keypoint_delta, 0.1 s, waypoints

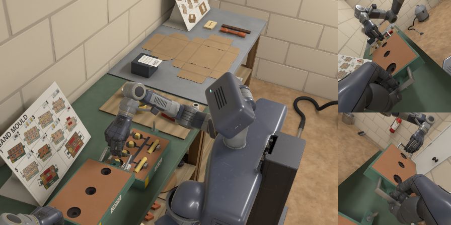R -113 1074 1120, -6 99 -15, -40 -16 -90, 0, tips 15 45 122, 24 55 125, 6 52 124, -10 42 56, -22 42 51. L -267 1073 757, 7 98 16, -41 17 -90, 0, tips 16 -40 124, 21 -55 125, 4 -55 125, -12 -58 121, -28 -55 110. Base. Camera 2109, 4 61 79, 100 -7 0

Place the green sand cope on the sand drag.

R503496504501501501498499493t505535478i495477488m499482489r500500500l500500500 L503493503500501499499501499t506460475i499523488m501511495r501505498l501504499 B502342499
